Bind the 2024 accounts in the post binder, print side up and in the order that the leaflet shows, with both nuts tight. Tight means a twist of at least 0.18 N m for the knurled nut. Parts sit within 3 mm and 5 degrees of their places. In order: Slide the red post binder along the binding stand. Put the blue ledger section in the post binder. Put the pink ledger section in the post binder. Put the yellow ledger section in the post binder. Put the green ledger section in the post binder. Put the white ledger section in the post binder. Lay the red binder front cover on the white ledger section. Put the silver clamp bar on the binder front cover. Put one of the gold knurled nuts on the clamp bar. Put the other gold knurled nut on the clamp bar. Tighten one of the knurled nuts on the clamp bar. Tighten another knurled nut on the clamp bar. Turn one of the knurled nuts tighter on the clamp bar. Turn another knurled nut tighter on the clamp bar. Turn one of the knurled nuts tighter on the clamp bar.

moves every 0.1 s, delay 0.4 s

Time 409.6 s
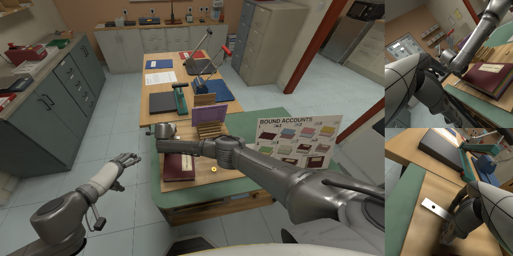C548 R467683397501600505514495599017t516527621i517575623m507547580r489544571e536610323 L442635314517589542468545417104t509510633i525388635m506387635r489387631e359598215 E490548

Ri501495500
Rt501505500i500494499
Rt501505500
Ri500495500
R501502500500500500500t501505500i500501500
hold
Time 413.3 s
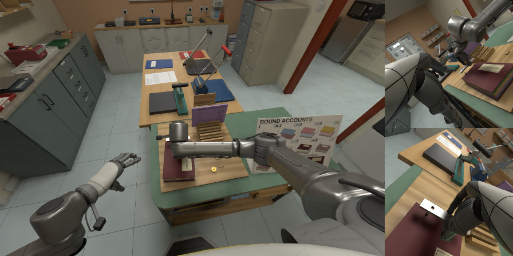C548 R483661376500600504495496600006t517534622i519564623m507549568r489546560e571611325 L442635314517589542468545417104t509510633i525388635m506387635r489387631e359598215 E490548

R502510501494502502500t502521491
R502507500t502521491
R502504499t502521491
R501503499t502521491
R501504499t502521491
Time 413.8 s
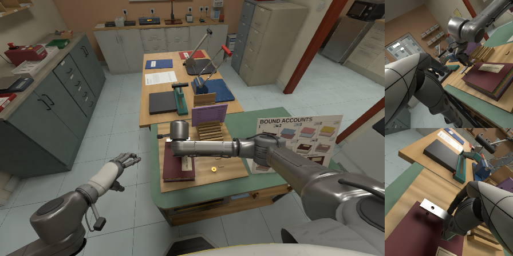C548 R483663376499600499496501600006t517534622i519564623m507549568r489546560e571611324 L442635314517589542468545417104t509510633i525388635m506387635r489387631e359598215 E490548

R501504499t502521491
Rt502521491
Rt502521491
Rt502521491
Rt502521491i504481490
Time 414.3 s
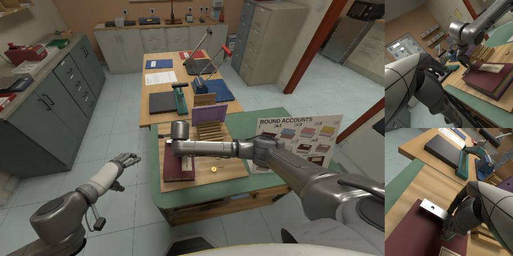C548 R484666376498600496497504600006t517534622i519564623m507549568r489546560e570612323 L442635314517589542468545417104t509510633i525388635m506387635r489387631e359598215 E490548

R501500499t502521491
R501502499t502521491
R502505499t502521491
R502506499t502521491
R501506499t502521491
R501504499t502521491
Rt502521491
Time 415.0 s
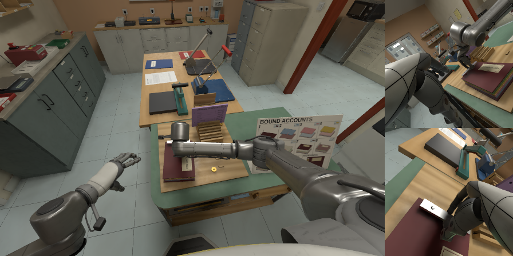C548 R484668376498600496497504600006t517534622i519564623m507549568r489546560e570613323 L442635314517589542468545417104t509510633i525388635m506387635r489387631e359598215 E490548

Rt502521491
Rt502521491
Rt502516494i503486493
Rt500506498i501495498
Rt500499500i500500501
Ri499501500
Rt500499500
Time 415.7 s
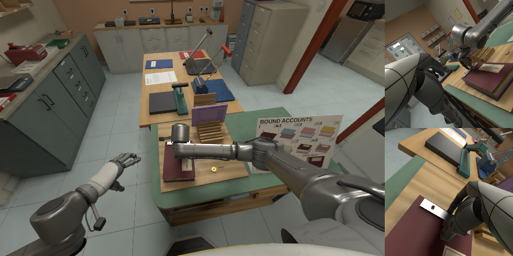C548 R484670376498600496497503600006t517534622i519564623m507549568r489546560e570614322 L442635314517589542468545417104t509510633i525388635m506387635r489387631e359598215 E490548

Rt500499500i500501500
Rt500497500i500503500
Rt499493500i499510500m500499504r500499503
Rt499493500i498513500m500499506r500499506
Rt499496500i498512500m500500506r500499507
Rt500500501i499504500m500500507r500499506
Rt500501500i500499500m500500506r500499505
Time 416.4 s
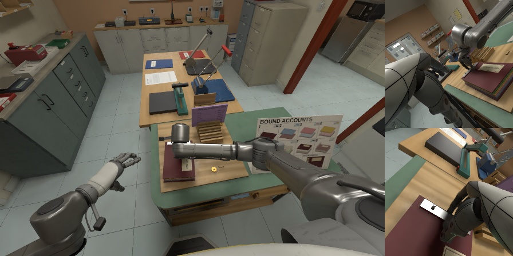C548 R484670376498600496497503600010t516531622i519566623m507549568r489546560e570614322 L442635314517589542468545417104t509510633i525388635m506387635r489387631e359598215 E490548

Ri500497501m500499505r500499504
hold
hold
hold
hold
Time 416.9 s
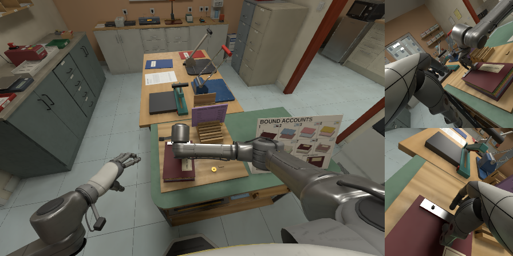C548 R484670376498600496497504600021t515525622i517578623m507547577r489544569e570614322 L442635314517589542468545417104t509510633i525388635m506387635r489387631e359598215 E490548

hold
R501500500
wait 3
R501489499t500497501i500503500e501494505
R502478498501499500500t500496501e505490507
R510474491501494500500t500497500
R520476481501489500500
R531483472501484500500
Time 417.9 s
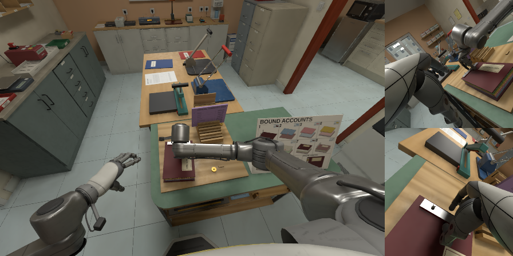C548 R484670377498600496497504600020t516525622i517576624m507547580r489544571e570614322 L442635314517589542468545417104t509510633i525388635m506387635r489387631e359598215 E490548

R540490466501480500500
R545496463500479500500e562485485
R546499463500479500500e562480482
R546503464500478500500e560478478
R547505465501478500500e558476473
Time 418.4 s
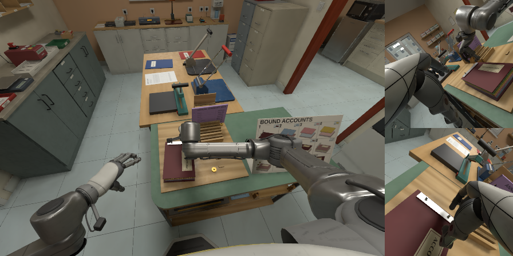C548 R493659368498600499479501598025t515522622i517579624m507547580r489544571e583610323 L442635314517589542468545417104t509510633i525388635m506387635r489387631e359598215 E490548

R547509466501478500500e554473471
R546514469500478500500
R540522476500480500500
R531527484500483500500
R518528492500489500500
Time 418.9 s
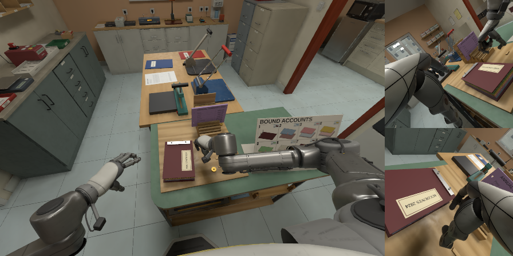C548 R516660350499600501443499582025t515522622i517579624m507547580r489544571e615600311 L442635314517589542468545417104t509510633i525388635m506387635r489387631e358598215 E490548

R507525498
R501515499
hold
hold
hold
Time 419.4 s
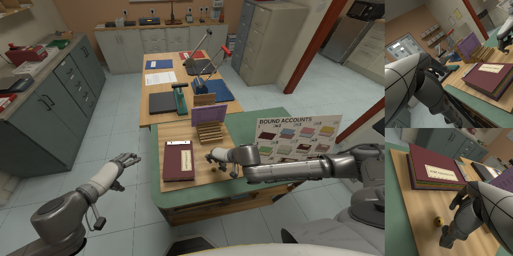C548 R531672341499600502422498563025t515522622i517579624m507547580r489544571e630592300 L442635314516589542468545417104t509510633i525388635m506387635r489387631e358598215 E490548

R499506499500500501500
R498511498
R499512498
R499509499
R500507499
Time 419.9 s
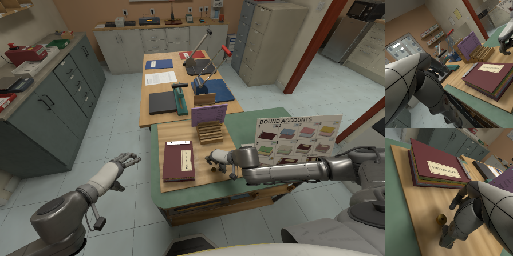C548 R531675341499600502422498563025t515522622i517579624m507547580r489544571e630594299 L442635314516589542468545417104t509510633i525388635m506387635r489387631e358598215 E490548

R500506499
R500506499
R500505499
hold
hold
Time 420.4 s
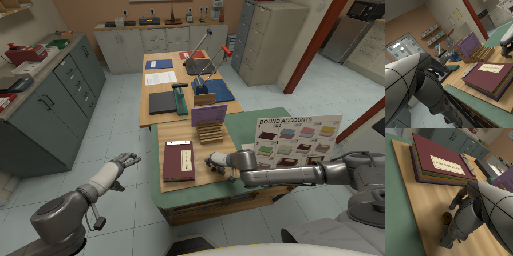C548 R531681341498600501422498563025t515522622i517579624m507547580r489544571e629598297 L442635314516589542468545417104t509510633i525388635m506387635r489387631e358598215 E490548

Rt500501500
hold
Rt500502500i500498500
Rt501505500i501495500
hold
Rt501505500i501495500
Rt501504500i500495500
Rt501504500i500495500
Rt501504500i500495500
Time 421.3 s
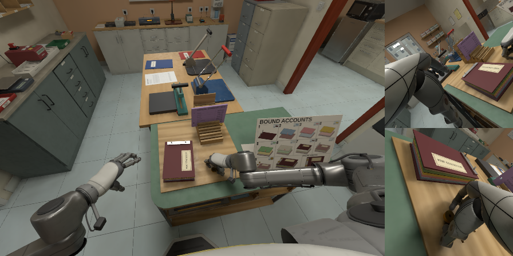C548 R531683341498600501422498563021t515524622i517577624m507547580r489544571e628600297 L442635314516589542468545417104t509510633i525388635m506387635r489387631e358598215 E490548

Rt501504500i501495500
Rt500501500i500498499
Rt500503499i501496498m500500499r500500499
Rt500506498i501493497m500500496r500500497
Rt500506498
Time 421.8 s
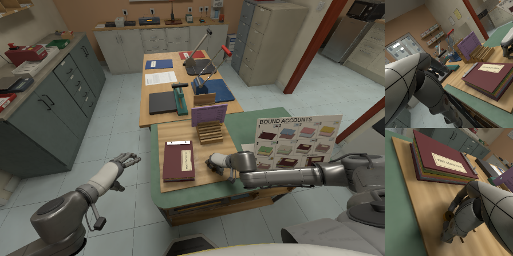C548 R531683341498600501422498563011t516531622i518570624m507547580r489544571e628600297 L442635314516589542468545417104t509510633i525388635m506387635r489387631e358598215 E490548

Rt501507498m500500497r500500497
Rt501507498m500500497r500500497
Rt501507499m500500497r500500497
Rm500500497r500501497
Rm500500497r500501497
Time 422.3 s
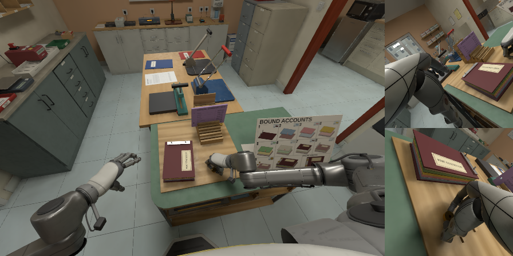C548 R531683341498600501422498563010t517531622i518568624m507547576r489544569e628600297 L442635314516589542468545417104t509510633i525388635m506387635r489387631e358598215 E490548

hold
Rt501507498m500500497r500501497
R500500500
hold
Rt501507498m500501498r500501499
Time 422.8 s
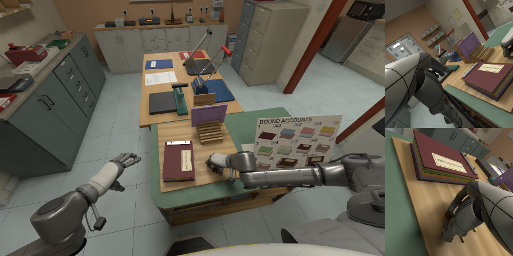C548 R531683341498600501422498563010t517532622i518569624m507547572r489545564e628600297 L442635314516589542468545417104t509510633i525388635m506387635r489387631e358598215 E490548

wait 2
R500495499
R500490499
R500481499
R499475499500501500500e505483509
R493470503500503500500
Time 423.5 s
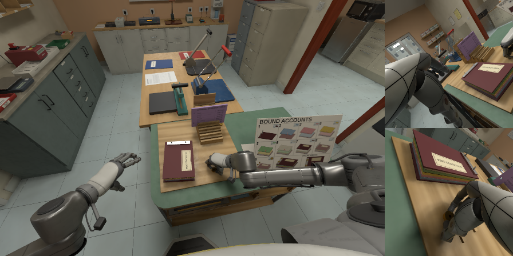C548 R531683341498600501422498563010t517532622i518569624m507548568r489547561e628600297 L442635314516589542468545417104t509510633i525388635m506387635r489387631e358598215 E490548

R484470509500504500500
R472476516500505500500
R461483522500505500500
R456488526500504500500
R456491526500504500500
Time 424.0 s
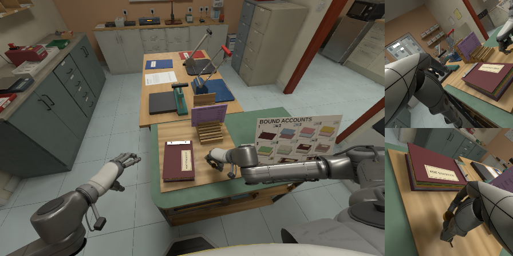C548 R528671342498600502424497565010t517532622i518569624m507548568r489547561e629594300 L442635314516589542468545417104t509510633i525388635m506387635r489387631e358598215 E490548

R456492525500504500500e458508530
R457493525501503500500e457505528
R457493526501503500500
R457494526
R456496526501502500500
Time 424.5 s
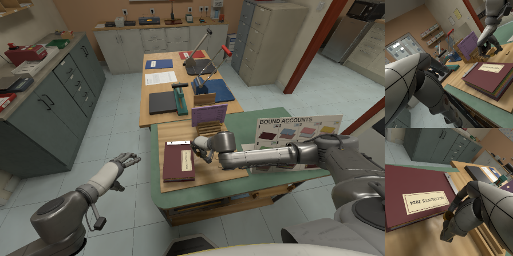C548 R508664355498600501430498571010t517532622i518569624m507548568r489547561e614598314 L442635314516589542468545417104t509510633i525388635m506387635r489387631e359598215 E490548

R457497526501503500500
R461498523
R467499518501502501500e463499511
R481499510501501501500e478499506
R495499504
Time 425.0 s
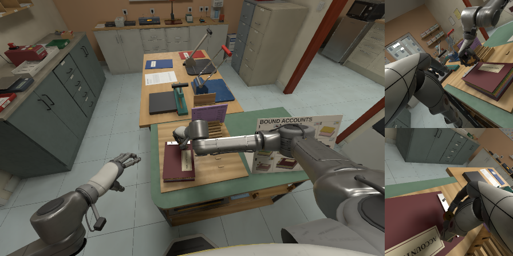C548 R485662369499600501433498574010t517532622i518569624m507548568r489547561e590600327 L442635314516589542468545417104t509510633i525388635m506387635r489387631e359598215 E490548

hold
hold
hold
hold
R501504498
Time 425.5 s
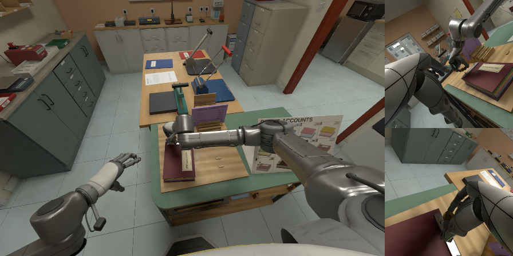C548 R473662376499600501435498576010t517532622i518569624m507548568r489547561e576600331 L442635314517589542468545417104t509510633i525388635m506387635r489387631e359598215 E490548

R502508498
R502508498
R502506499
R502505499
R501504499
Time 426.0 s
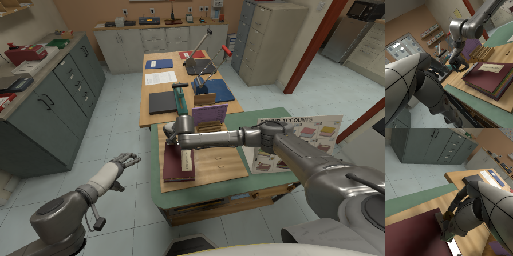C548 R473663376498600501435498576010t517532622i518569624m507548568r489547561e576601331 L442635314517589542468545417104t509510633i525388635m506387635r489387631e359598215 E490548

R501505499
R501504499500501500500
R501502499500508500500
R502500499500515500500
R501500499500519500500
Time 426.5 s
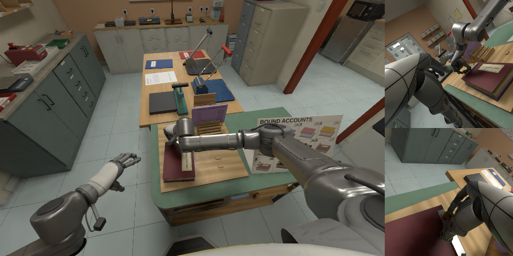C548 R473666376498600502435498576010t517532622i518569624m507548568r489547561e575603330 L442635314517589542468545417104t509510633i525388635m506387635r489387631e359598215 E490548

R501500499501519500500
R501500499501519500500e486511494
R501500498500518500500
R501500499500512500500
R501500499
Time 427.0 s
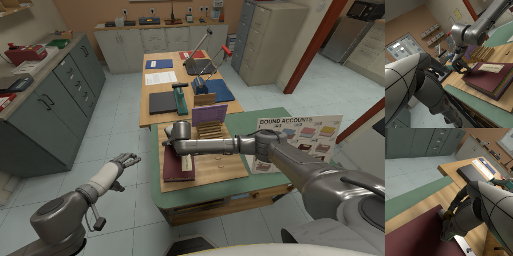C548 R473667376498600501449498586010t517532622i518569624m507548568r489547561e572608327 L442635314517589542468545417104t509510633i525388635m506387635r489387631e359598215 E490548

hold
hold
Rt500503499i500496499
Rt500499500i500499500
R501499499i500501500
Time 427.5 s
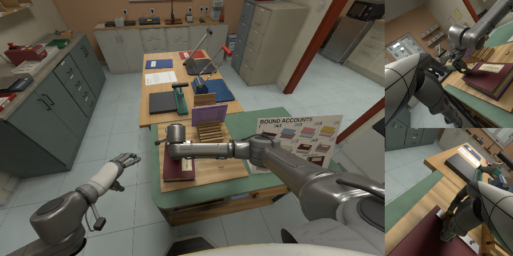C548 R473667376498600502472497596010t517533622i518569624m507548568r489547561e567612324 L442635314517589542468545417104t509510633i525388635m506387635r489387631e359598215 E490548

hold
Rt500499500i500501500
Ri500501500
Rt499495500i499505500m500500501r500500501
Rt499492500i499509499m500499506r500498505
Ri499507499m500498508r500497507
Rm500499508r500498507
Rm500500506r500499505
Rm500501504r500500503
R501498499i500499501m500501503r500500502
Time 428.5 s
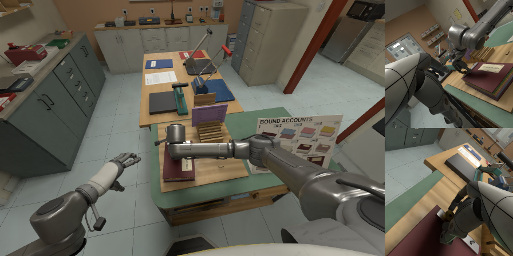C548 R473667376499600502472498596016t516528622i518574624m507548568r489547561e567612324 L442635314517589542468545417104t509510633i525388635m506387635r489387631e359598215 E490548

R501497499
R502490500
R504479500
R512467502499498501500
R524458506498497503500e529479511
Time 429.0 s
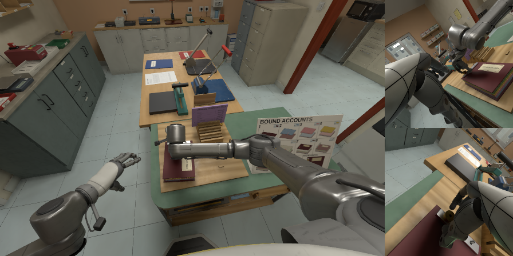C548 R473667375499600502472498596024t515523622i517579623m507547579r489544570e567612324 L442635314517589542468545417104t509510633i525388635m506387635r489387631e359598215 E490548

R535454512498496505500e541473510
R541453515497496506500e546471507
R544455516497496506500e547470504
R545458518497496506500e546469501
R547461521497496506500e544468498
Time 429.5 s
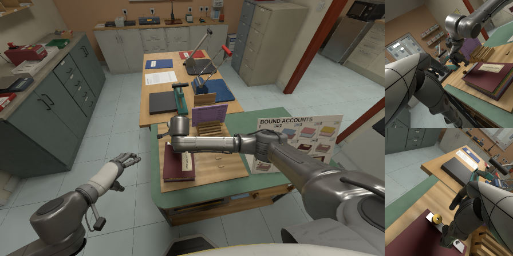C548 R478655377497600501470498595024t515523622i517578624m507547580r489544571e574607327 L442635314517589542468545417104t509510633i525388635m506387635r489387631e359598215 E490548

R549464524498496505500e542467496
R551468526498496504500
R552471527498497504500
R552476529498497504500
R553481530498498504500
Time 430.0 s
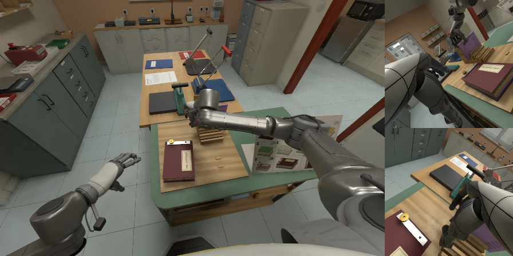C548 R500633386486599496463498593024t515523622i517578624m507547580r489544571e598591328 L442635314517589542468545417104t509510633i525388635m506387635r489387631e359598215 E490548

R553487532499498504500
R553493533499498503500
R552501534499498502500
R550509534499499502500
R546522532
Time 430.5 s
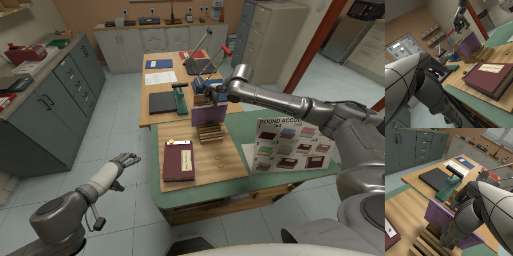C548 R526619401479597492457499590024t515523622i517578624m507547580r489544571e616575324 L442635314517589542468545417104t509510633i525388635m506387635r489387631e358598215 E490548

R539534529500500501500
R529545523
R518553516501500500500e476523510
R508553509e476522508
R500545503501500499500
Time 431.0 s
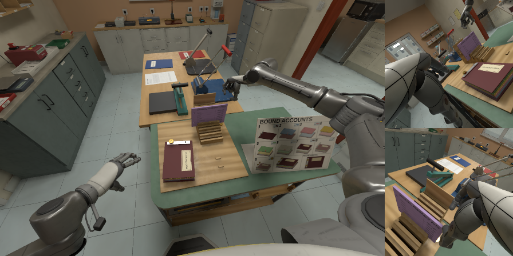C548 R553622419475596489455498589024t515523622i517578624m507547580r489544571e618571323 L442635314516589542468545417104t509510633i525388635m506387635r489387631e358598215 E490548

R495537498
R493533497
R495525497
R497511498
hold
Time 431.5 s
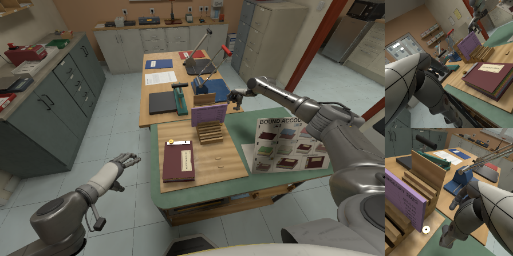C548 R562645427473596489454498589024t515523622i517578624m507547580r489544571e607582327 L442635314516589542468545417104t509510633i525388635m506387635r489387631e358598214 E490548

hold
hold
hold
hold
hold
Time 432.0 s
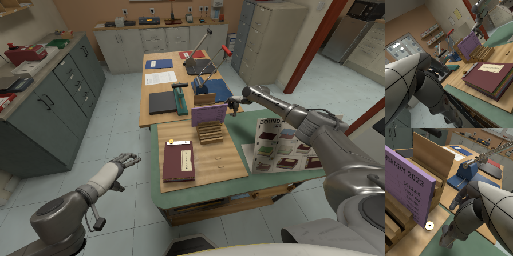C548 R559658427474596489454498589024t515523622i517578624m507547580r489544571e603588327 L442635314516589542468545417104t509510633i525388635m506387635r489387631e358598214 E490548

hold
Re498493504
R499498498e501482507
Re500476511
Re497474512
Re494475513
Re492478512
Re489479512
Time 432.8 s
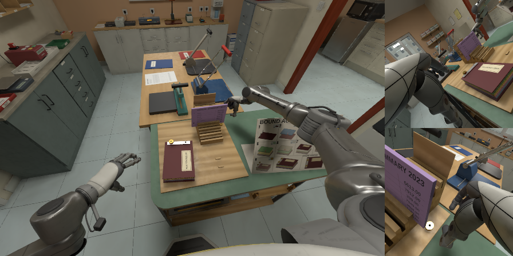C548 R559658427474596489454498589024t515523622i517578624m507547580r489544571e604584328 L442635314516589542468545417104t509510633i525388635m506387635r489387631e358598215 E490548

Re487481512
R500499498e485483512
R500499498e484486511
Re483487510
hold
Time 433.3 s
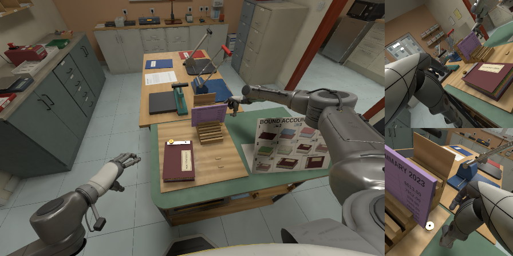C548 R559658427474596489454497589024t515523622i517578624m507547580r489544571e602571334 L442635314516589542468545417104t509510633i525388635m506387635r489387631e358598215 E490548

hold
hold
R500500498
R497508497
R493516496500499499500
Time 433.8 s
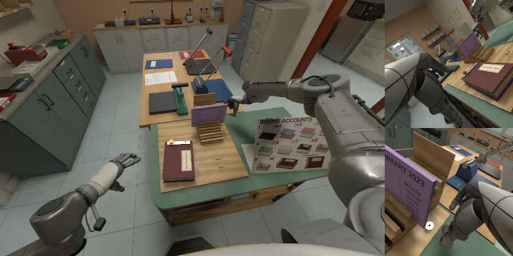C548 R559657427474596490454497589024t515523622i517578624m507547580r489544571e597562338 L442635314516589542468545417104t509510633i525388635m506387635r489387631e359598214 E490548

R491521496e491524499
R491521496e492526498
R492521495
R493520495501499500500
R492521495
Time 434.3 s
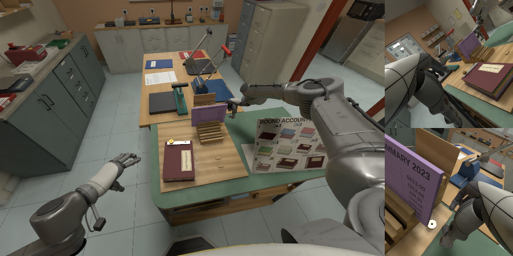C548 R558662426475596489453498588024t515523622i517578624m507547580r489544571e595565338 L442635314516589542468545417104t509510633i525388635m506387635r489387631e358598215 E490548

R493520495
R495512496500500499500
hold
hold
hold
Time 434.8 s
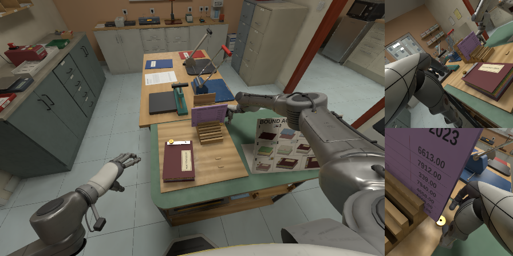C548 R553674424475596489452498588024t515523622i517578624m507547580r489544571e591577337 L442635314516589542468545417104t509510633i525388635m506387635r489387631e358598215 E490548

R500498499
hold
Re493500503
Re490497504
Re488496505
hold
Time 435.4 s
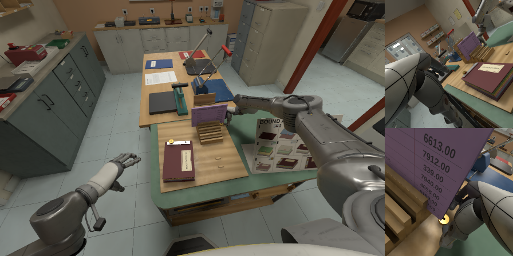C548 R553676424476596489452498588024t515523622i517578624m507547580r489544571e589579337 L442635314516589542468545417104t509510633i525388635m506387635r489387631e358598215 E490548

hold
hold
R498504498
R496509498
R496510497
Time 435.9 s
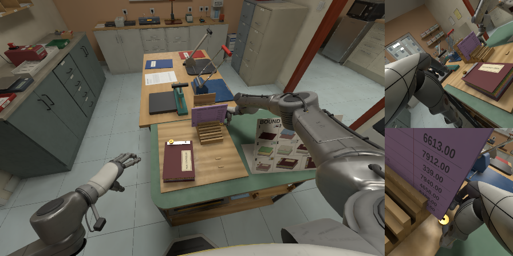C548 R553676424476596489452498588024t515523622i517578624m507547580r489544571e586577339 L442635314516589542468545417104t509510633i525388635m506387635r489387631e359598214 E490548

R498507498
R498507497
R499507497e493514497
R500503498
hold
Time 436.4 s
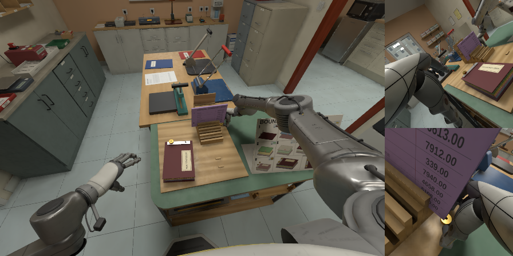C548 R551679424476596488452499588024t515523622i517578624m507547580r489544571e584581338 L442635314516589542468545417104t509510633i525388635m506387635r489387631e358598214 E490548

hold
Ri500501500
Rt500501501i500498500
Rt501504501i501495500
hold
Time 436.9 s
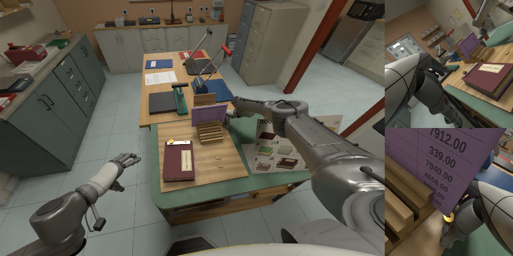C548 R551682424476596489452498588024t515523622i517578624m507547580r489544571e582584337 L442635314516589542468545417104t509510633i525388635m506387635r489387631e358598215 E490548

Rt501505500i501495500
Rt501505500i500495500
Rt501505500i500495500
Rt501505500i500495500
Rt501505500i501495500
Rt500501500i500499500
Rt500503499i500496498m500500499
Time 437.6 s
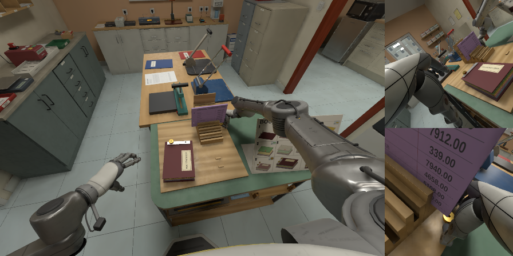C548 R551682424476596489452499588017t516526622i518572624m507547580r489544571e582584338 L442635314516589542468545417104t509510633i525388635m506387635r489387631e358598215 E490548

Rt500506498i501494497m500500496r500500497
Rt500507498i501493497
Rt500507499m500500497r500500497
Rt500505499i500496498m500500497r500500497
Rt500503500i500498500m500500497r500500497
